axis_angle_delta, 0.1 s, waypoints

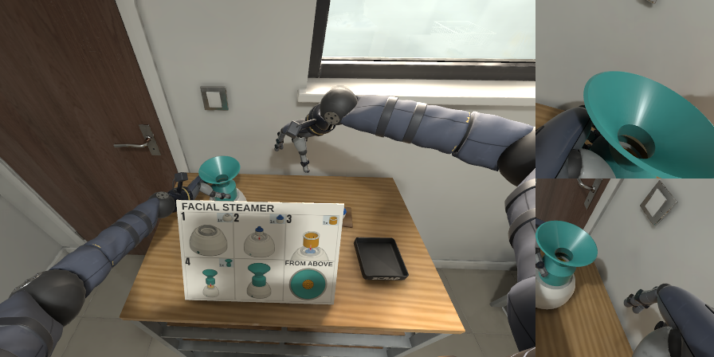R 621 -192 297, 0 0 -100, 91 41 0, 96, tips 15 -12 123, 23 106 124, 6 106 125, -10 40 66, -22 39 60. L 703 8 129, 1 -87 -49, -100 -1 0, 72, tips 17 -7 125, 21 -93 125, 4 -94 125, -13 -95 122, -28 -90 109. Base. Head -12 45. Camera 130 -18 728, 69 -15 -71, -21 -98 0

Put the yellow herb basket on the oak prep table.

right position: 0.0 0.0 0.0; rotation: 0.11 -0.30 -0.95 0.8; thumb: 0.0 0.0 0.0; index: -0.1 0.0 0.0; middle: 0.0 0.0 0.0; ring: 0.0 0.0 0.0; little: 0.0 0.0 0.0
left position: 0.0 0.1 0.9; rotation: -0.42 0.74 -0.53 0.2; gripper: 5.8; thumb: 0.2 -4.8 -1.2; index: 0.0 2.8 -0.2; middle: 0.0 1.6 -0.1; ring: 0.1 0.8 0.1; little: 0.0 -0.1 0.0
base: 0.1 0.0 0.0
head: 0.1 -0.1
